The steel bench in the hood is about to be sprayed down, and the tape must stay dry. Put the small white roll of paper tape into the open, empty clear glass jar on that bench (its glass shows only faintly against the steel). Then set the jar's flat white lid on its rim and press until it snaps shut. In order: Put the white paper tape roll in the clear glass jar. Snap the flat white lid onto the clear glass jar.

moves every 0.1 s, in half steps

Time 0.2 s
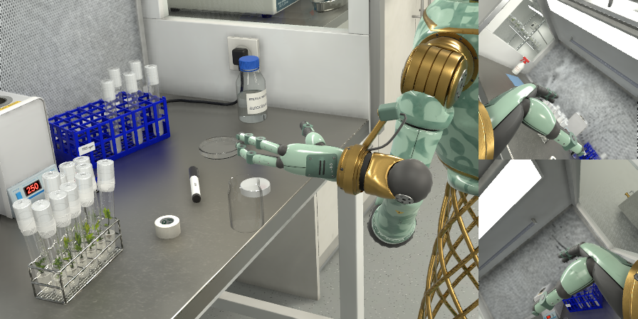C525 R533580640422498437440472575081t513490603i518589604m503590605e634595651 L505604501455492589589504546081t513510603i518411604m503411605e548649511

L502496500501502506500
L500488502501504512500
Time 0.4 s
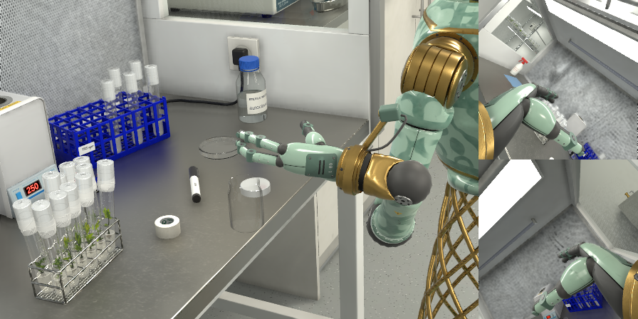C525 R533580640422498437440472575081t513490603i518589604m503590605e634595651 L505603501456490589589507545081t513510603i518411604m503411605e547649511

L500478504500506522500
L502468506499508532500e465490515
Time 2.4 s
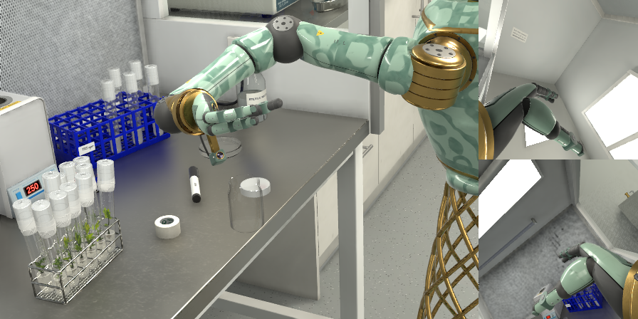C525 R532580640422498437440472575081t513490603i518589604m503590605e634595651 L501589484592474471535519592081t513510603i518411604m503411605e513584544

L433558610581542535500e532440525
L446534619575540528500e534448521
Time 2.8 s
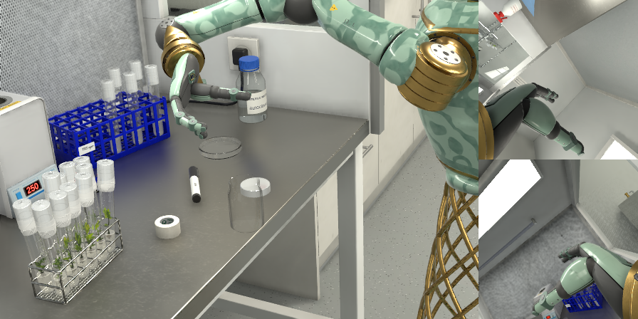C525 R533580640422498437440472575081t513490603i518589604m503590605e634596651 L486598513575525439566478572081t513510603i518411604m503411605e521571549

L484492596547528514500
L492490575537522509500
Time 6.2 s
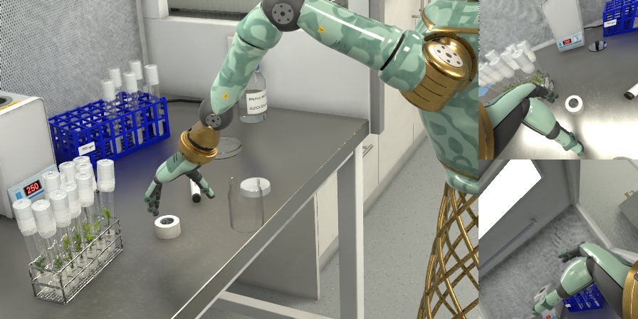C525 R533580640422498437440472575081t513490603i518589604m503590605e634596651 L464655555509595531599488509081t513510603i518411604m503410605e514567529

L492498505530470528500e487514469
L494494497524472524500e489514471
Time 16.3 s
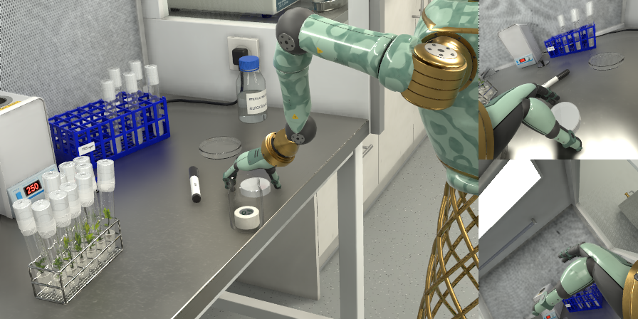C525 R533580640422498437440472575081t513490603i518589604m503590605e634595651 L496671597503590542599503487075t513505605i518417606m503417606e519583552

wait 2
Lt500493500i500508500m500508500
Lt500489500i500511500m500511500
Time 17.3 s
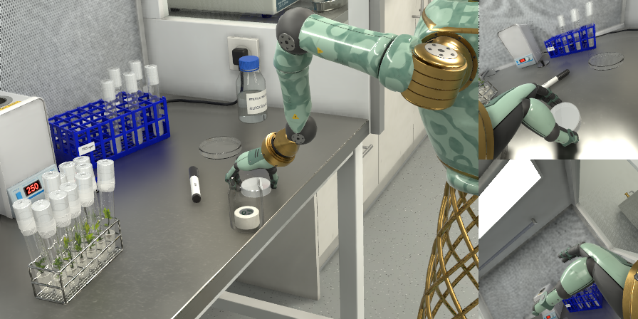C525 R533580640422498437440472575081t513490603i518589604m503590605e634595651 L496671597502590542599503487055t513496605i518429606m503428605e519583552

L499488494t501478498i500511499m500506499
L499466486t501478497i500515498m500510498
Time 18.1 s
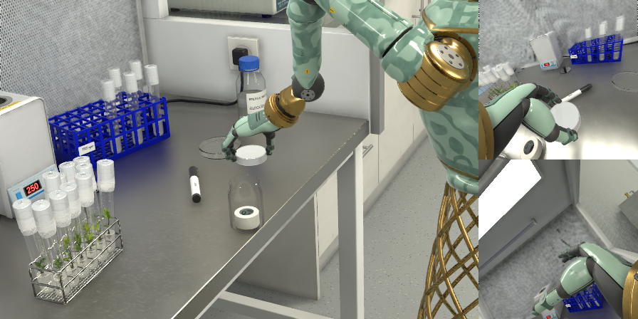C525 R533580640422498437440472575081t513490603i518589604m503590605e634595651 L495648587493590542599503510053t513494605i518429605m503429605e527561547

L494452450500464500500
L493466440498466500500
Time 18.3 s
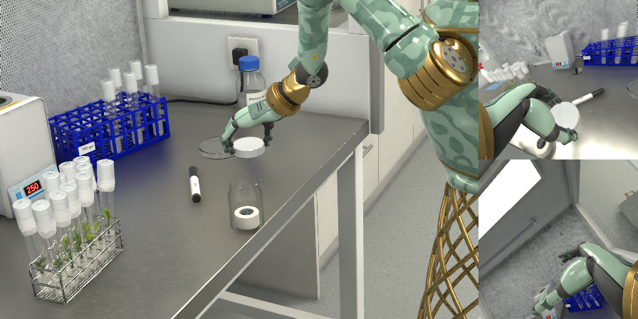C525 R533580640422498437440472575081t513490603i518589604m503590605e634595651 L494642582487590541597503524053t513494605i518429605m503429605e531556546

L492486434498468500500
L492508430500468500500
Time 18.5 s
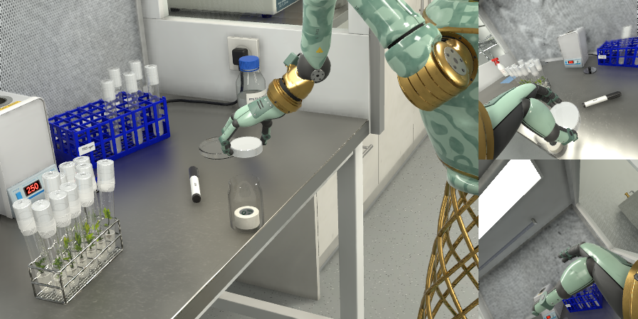C525 R533580640422498437440472575081t513490603i518589604m503590605e634595651 L493640575482591538593503535053t513494605i518429605m503429605e533553544

L492520432500474500500
L493524442500486500500
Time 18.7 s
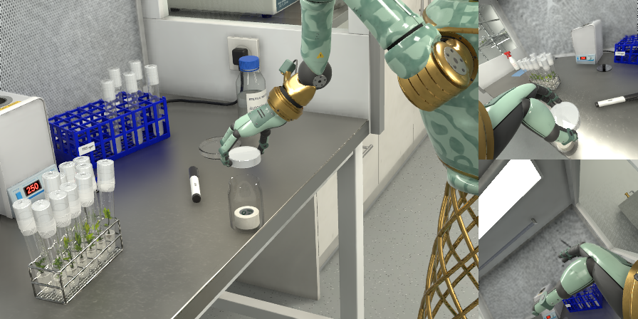C525 R533580640422498437440472575081t513490603i518589604m503590605e634595651 L492642568478591536589503545053t513494605i518429605m503429605e530554543

L497518462500494500500
L500508482
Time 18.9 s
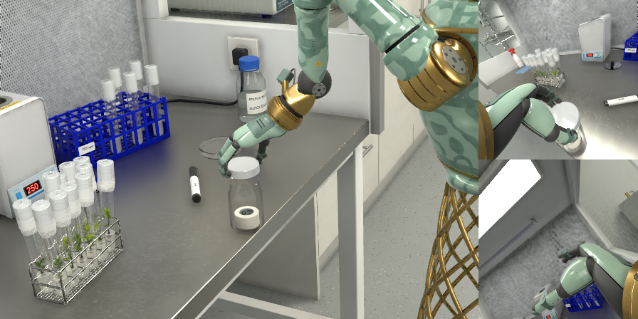C525 R532580640422498437440472575081t513490603i518589604m503590605e634595651 L491644564478591536588503547053t513494605i518429605m503429605e528555541

hold
hold
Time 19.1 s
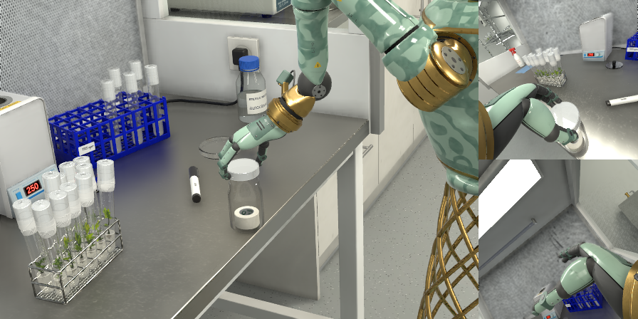C525 R533580640422498437440472575081t513490603i518589604m503590605e634595651 L491644563478591536588503547053t513494605i518429605m503429605e528555541

hold
L501502494502500504500
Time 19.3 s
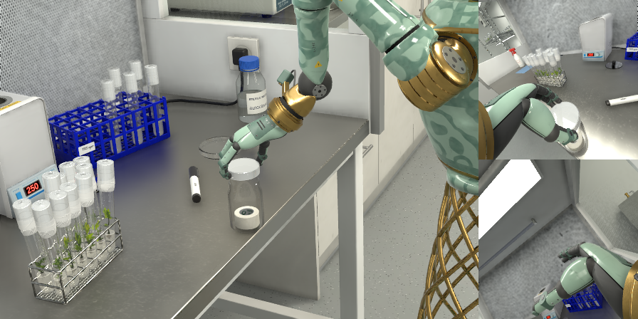C525 R533580640422498437440472575081t513490603i518589604m503590605e634595651 L491644563478591536588503547053t513494605i518429605m503429605e528555541

L501506490506498505500
L503510488511498507500
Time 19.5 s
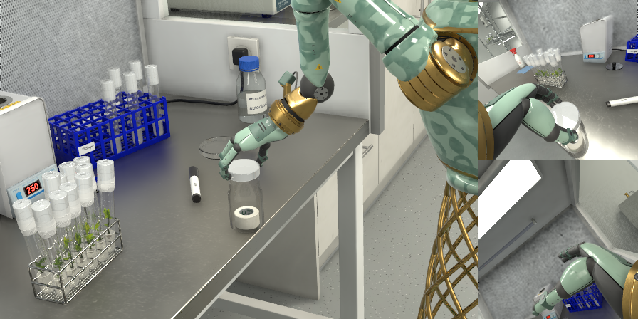C525 R533580640422498437440472575081t513490603i518589604m503590605e634595651 L491645562475589538588504548053t513494605i518429605m503429605e526556541

L505510490513500509500
L507510491513502509500
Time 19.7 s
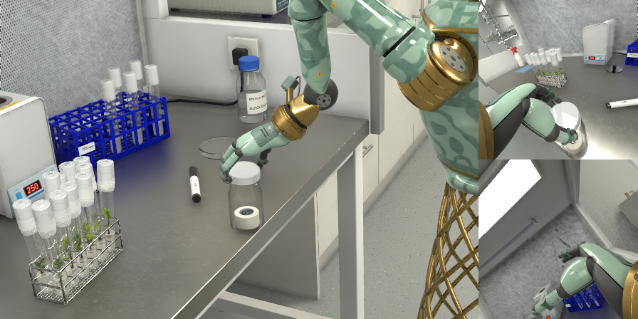C525 R532580640422498437440472575081t513490603i518589604m503590605e634595651 L492646562472587542588505548053t513494605i518429605m503429605e524559540

L505510494513500507500
L502510496510500505500
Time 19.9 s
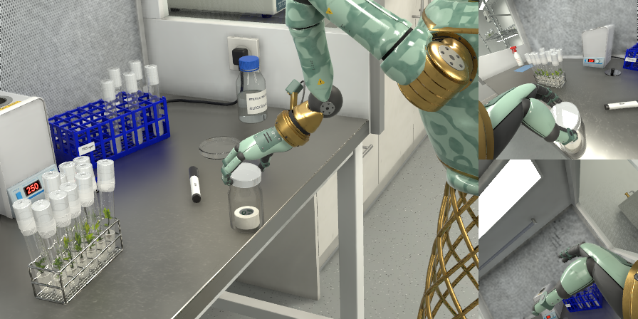C525 R533580640422498437440472575081t513490603i518589604m503590605e634595651 L492647561470584546588505548053t513494605i518429605m503429605e522561540

L500508500
L498504504
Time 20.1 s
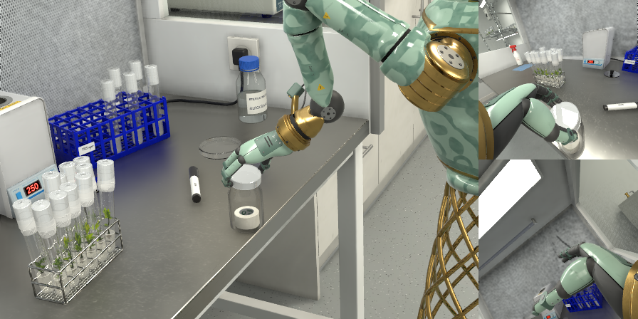C525 R533580640422498437440472575081t513490603i518589604m503590605e634595651 L492647562469582548588505548053t513494605i518429605m503429605e520563540

L496502504
L496502504498500498500
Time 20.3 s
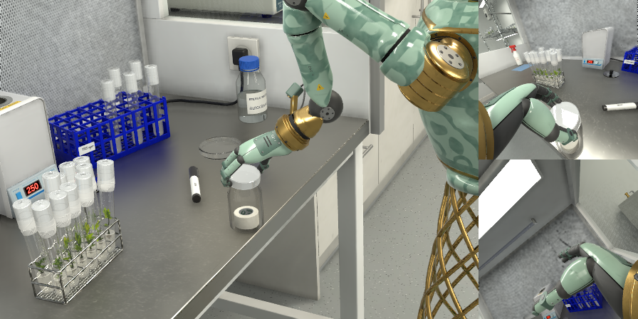C525 R533580640422498437440472575081t513490603i518589604m503590605e634595651 L491648563469582548588505548053t513494605i518429605m503429605e521563540

L496502504494500495500
L498502504489500493500
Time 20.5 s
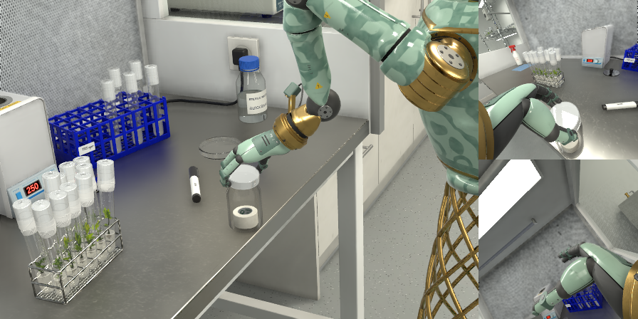C525 R533580640422498437440472575081t513490603i518589604m503590605e634595651 L491648563470583547588504548053t513494605i518429605m503429605e521562541

L498504502485500493500
L500506500483500491500
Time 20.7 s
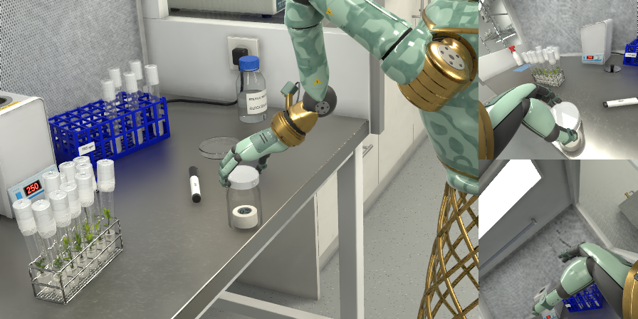C525 R533580640422498437440472575081t513490603i518589604m503590605e634595651 L491649564473587541588504548053t513494605i518429605m503429605e523561542

L500508500485500493500
L500508500492500495500
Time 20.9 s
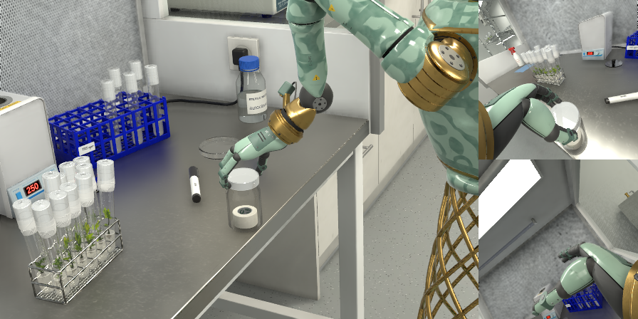C525 R533580640422498437440472575081t513490603i518589604m503590605e634595651 L491649564476590537588504548053t513494605i518429605m503429605e525561544

L500508498496500496500i498514499m502508499
L502506496
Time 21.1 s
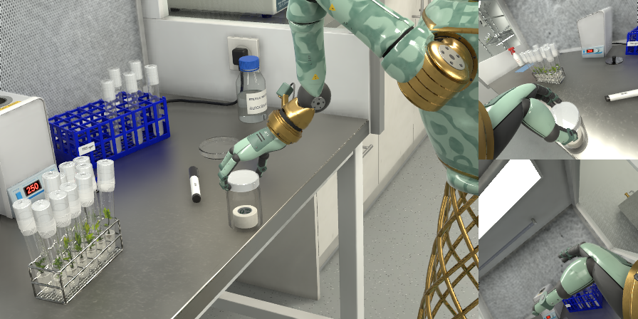C525 R533580640422498437440472575081t513490603i518589604m503590605e634595651 L491650564477591534588504548053t513494605i518429605m503429605e525561545

L502504496
hold
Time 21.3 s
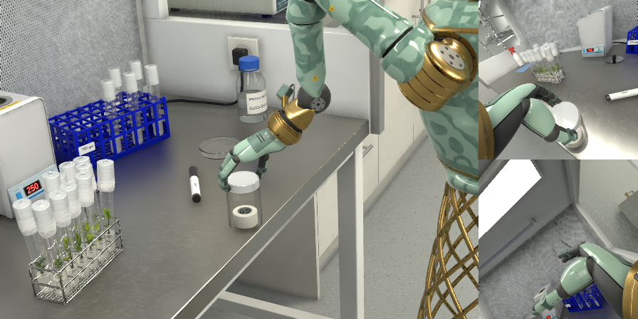C525 R533580640422498437440472575081t513490603i518589604m503590605e634595651 L491651564477591534588504547053t513494605i517429605m504428605e525561545

hold
L502506498
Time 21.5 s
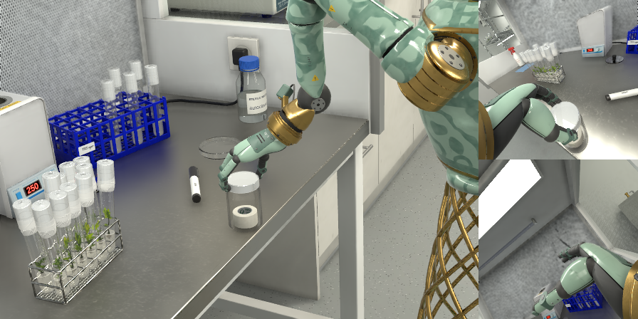C525 R533580640422498437440472575081t513490603i518589604m503590605e634595651 L491651564477591534588504547053t513494605i517429605m504428605e525561545

L502510496t501468494i500521497m500512498
L502514496t501465492i500523496m500513497
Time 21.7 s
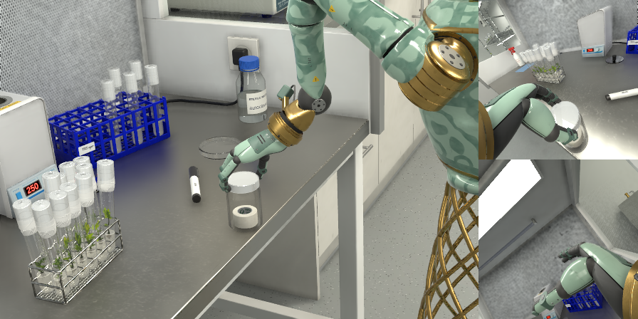C525 R533580640422498437440472575081t513490603i518589604m503590605e634595651 L491651564477591534588505548053t513494605i517429605m504428605e524562545

L500518498
L500520498
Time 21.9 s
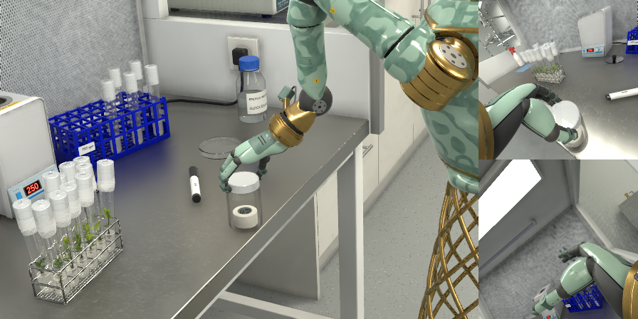C525 R533580640422498437440472575081t513490603i518589604m503590605e634595651 L491652564476591534588505548052t514493604i519429605m504429605e524563545

L498522498
L500524498t501466493
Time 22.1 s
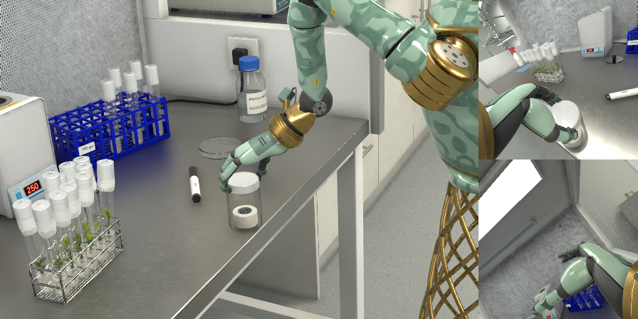C525 R533580640422498437440472575081t513490603i518589604m503590605e633595651 L491652564476591534588505547052t515494604i519429605m504429604e523563545

L500526498
hold
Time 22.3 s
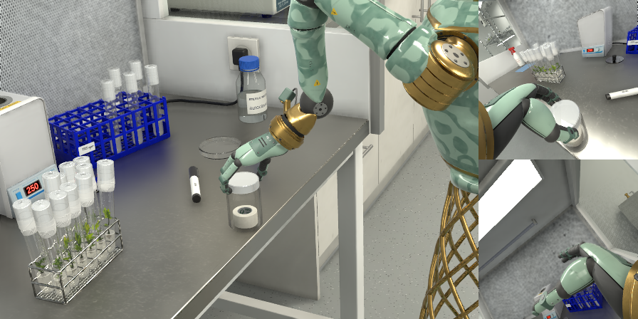C525 R534580640422498437440472575081t513490603i518589604m503590605e633595651 L491652564476591534588505547052t516493604i519429605m504429604e523564545

hold
hold
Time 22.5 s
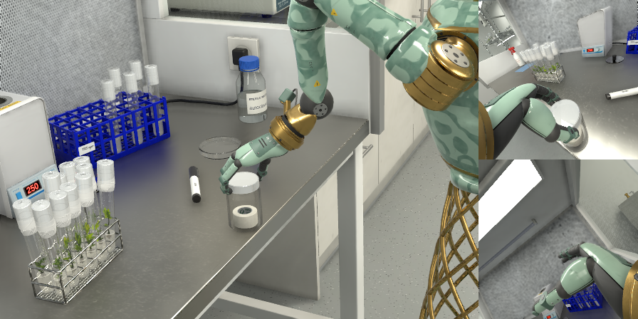C525 R534580640422498437440472575081t513490603i518589604m503590605e633595651 L491653564476591535588505547052t516494604i519429605m504429604e523564545

L498510500t499468494i498521497m499511499
L498498500t499469495i498520497
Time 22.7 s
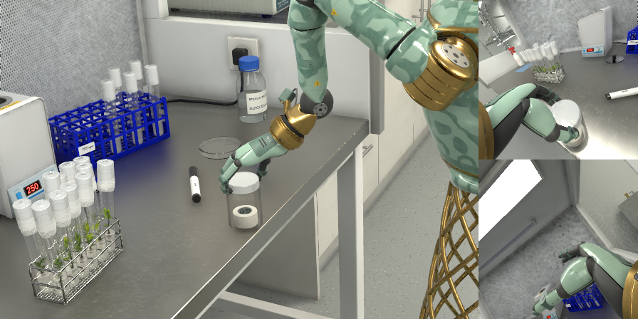C525 R533580640422498437440472575081t513490603i518589604m503590605e633595651 L491652564476591534588505547052t516494604i519429605m504429604e523563545

L498490500t499471495i498519497
L500484498
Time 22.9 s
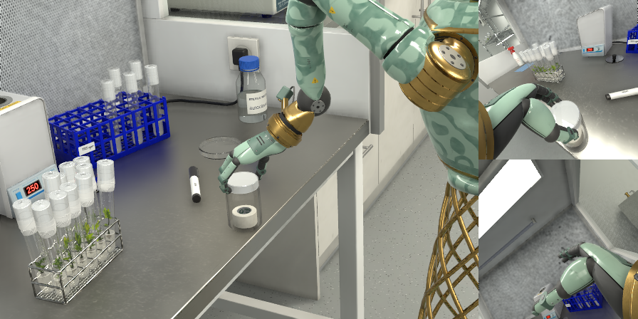C525 R532580640422498437440472575081t513490603i518589604m503590605e633595651 L490652564478591534588504547052t514494605i518429605m503429605e524562545

Lt501472495i499518497m501510498
L508492495i499518498
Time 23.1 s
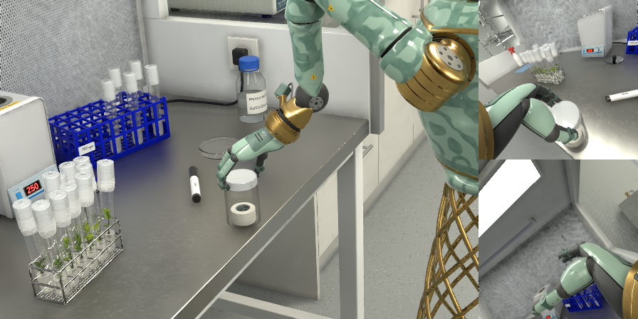C525 R532580641422498437440472575081t513490603i518589604m503590605e634595651 L490650564477591534588504547052t514494604i518429605m503429605e525561545

Lt502472496
Li499517498
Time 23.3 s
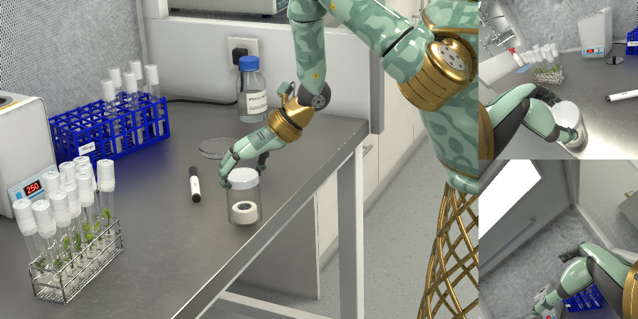C525 R533580640422498437440472575081t513490603i518589604m503590605e634596651 L491650564477591534588504547052t514494604i518429605m503429605e525560545

hold
hold
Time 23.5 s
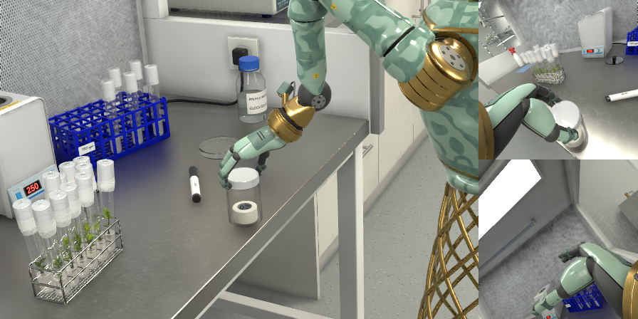C525 R533580640422498437440472575081t513490603i518589604m503590605e634595651 L491650564477591534588504547052t515494605i518429605m503429605e525560545

hold
L500500496
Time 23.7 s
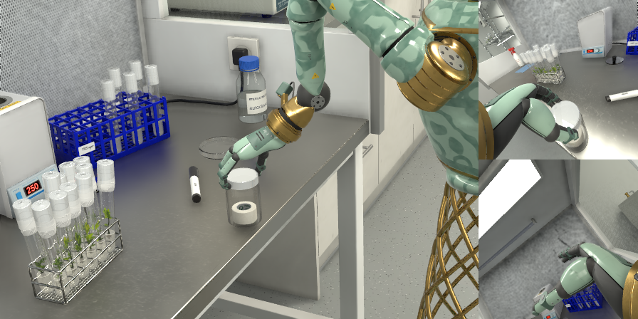C525 R532580640422498437440472575081t513490603i518589604m503590605e634595651 L490650564477591534588504547052t515494605i518429605m503429605e525560545

hold
hold
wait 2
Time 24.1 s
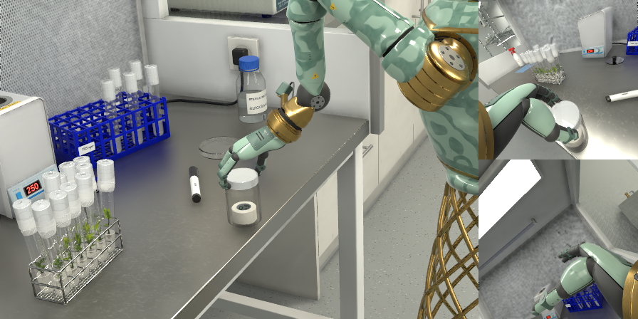C525 R533580640422498437440472575081t513490603i518589604m503590605e634595651 L491650564477591534588504547052t515494605i518429605m503429605e525560544

L502510498
L502518498
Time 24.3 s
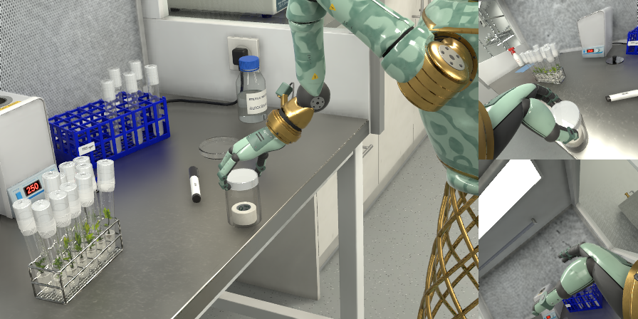C525 R533580640422498437440472575081t513490603i518589604m503590605e634595651 L491651564477591534588504547052t515494605i518429605m503429605e525561545

L502512498
hold
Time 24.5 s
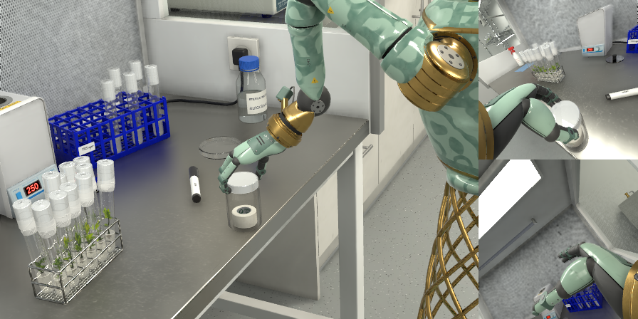C525 R533580640422498437440472575081t513490603i518589604m503590605e634595651 L491652564477591534588504548052t515494605i518429605m503430605e524562545

hold
hold
L500500498
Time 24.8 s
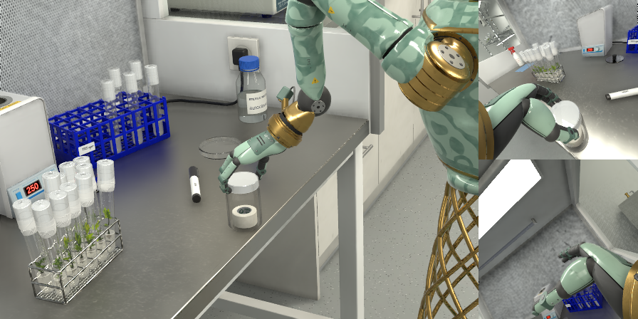C525 R533580640422498437440472575081t513490603i518589604m503590605e634595651 L491652564477591534588504548052t515494605i518429605m503430605e524562545

hold
hold
hold
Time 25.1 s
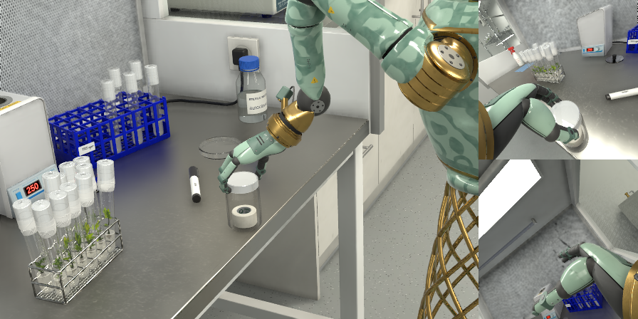C525 R533580640422498437440472575081t513490603i518589604m503590605e634595651 L491652564477591534588504548052t515494605i518429605m503430605e524562545

hold
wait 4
L502502496500498500500t501486499i499509499m500505499
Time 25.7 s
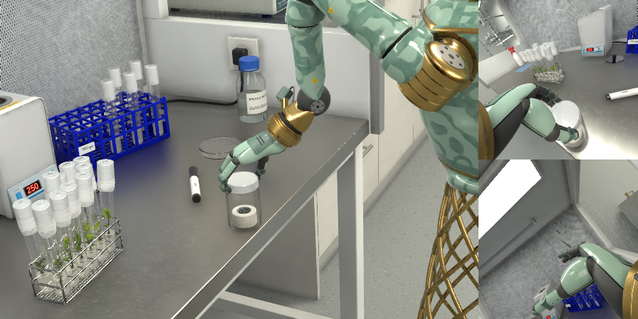C525 R533580640422498437440472575081t513490603i518589604m503590605e634595651 L491652564477591534588504548052t515494605i518429605m503430605e524562545

L502506496500496500500t500501500i500501500m500501500
Lt500501500i500498500m500498500
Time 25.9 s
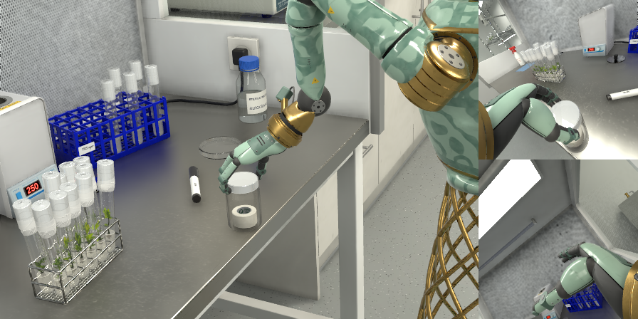C525 R533580640422498437440472575081t513490603i518589604m503590605e634595651 L491652564476591533587505549055t516496605i518429605m503429605e524563546

L502504498t500502500i500497500m500497500
L502502498500498498500t500503500i500496500m500496500
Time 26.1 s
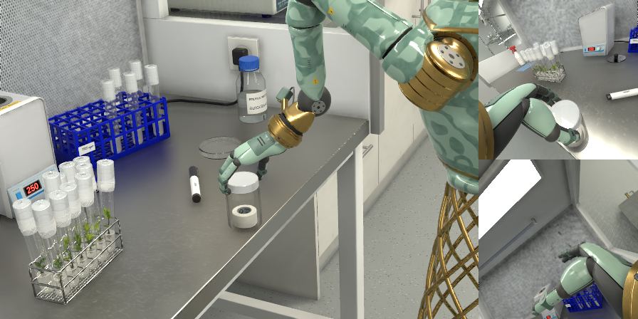C525 R533580640422498437440472575081t513490603i518589604m503590605e634595651 L491652564477591533587504549058t516497605i518427605m503427605e524563546

L502498498t499507500i500493500m500492500
L500486496t498510499i500489500m500488500
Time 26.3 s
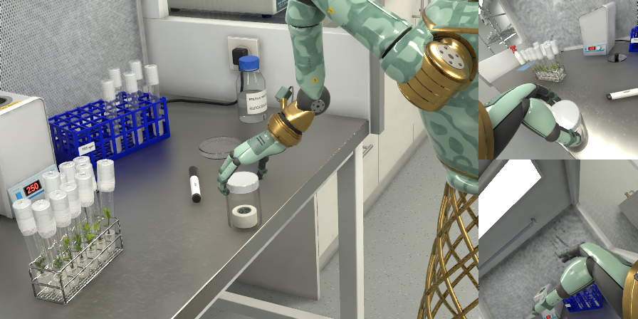C525 R532580640422498437440472575081t513490603i518589604m503590605e634595651 L491652564477592533587504550066t515501605i518422605m503423605e524563546

L499474494t498508500
L493460487
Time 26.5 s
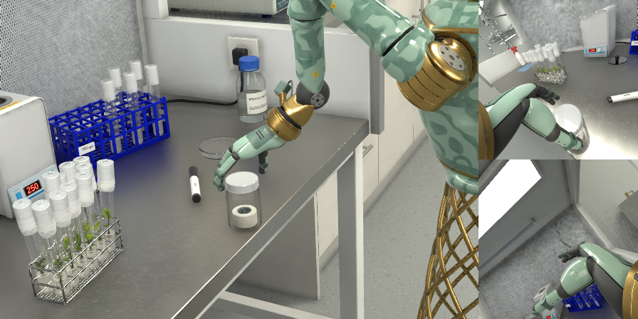C525 R533580640422498437440472575081t513490603i518589604m503590605e634595651 L490648563477592533587504550079t514507604i518415605m503416605e526560545

L482448477500502502500t499501500i499498500
L471448466500504500500
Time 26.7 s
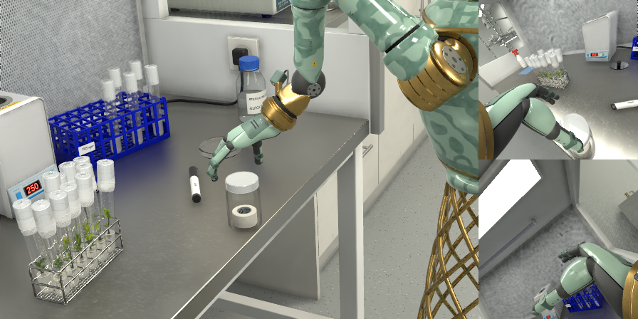C525 R533580640422498437440472575081t513490603i518589604m503590605e634595651 L488642561477591533587505549080t513507604i518414605m503415605e528555541

L462454457
L462464459500502500500
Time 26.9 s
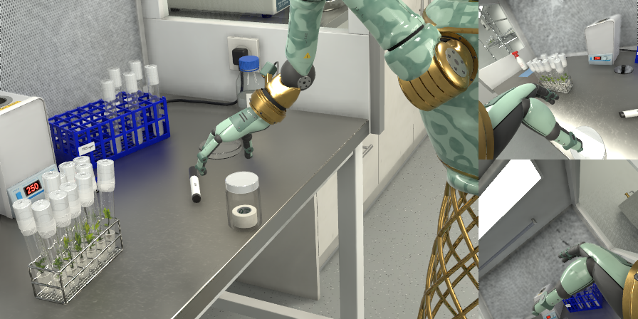C525 R533580640422498437440472575081t513490603i518589604m503590605e634595651 L483637556478592533588504548080t513507604i517414605m503415605e529551535

L469476466
L484488481
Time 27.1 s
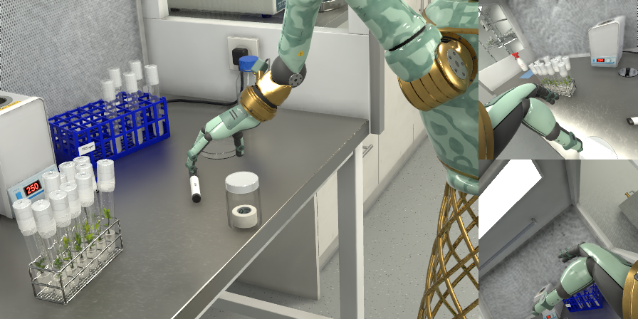C525 R532580640422498437440472575081t513490603i518589604m503590605e634595651 L480635553478592534588504548080t513507604i517414605m503415605e530549531

L495496492500500502500
L502500498
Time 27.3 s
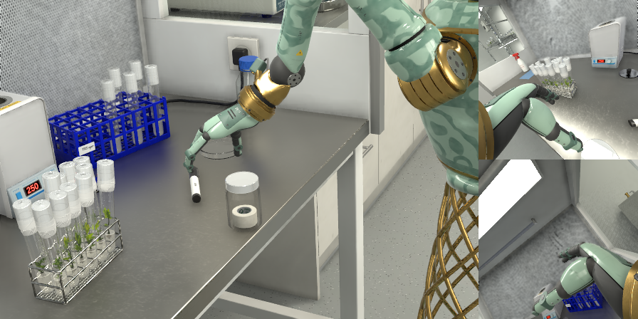C525 R533580640422498437440472575081t513490603i518589604m503590605e634595651 L480635553477591534588504547080t513507604i517414605m503415605e530549530

hold
hold
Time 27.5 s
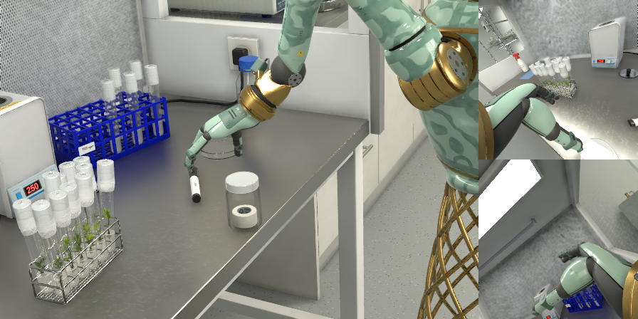C525 R533580640422498437440472575081t513490603i518589604m503590605e634595651 L480635553477591534588504547080t513507604i517414605m503415605e530549530

hold
hold
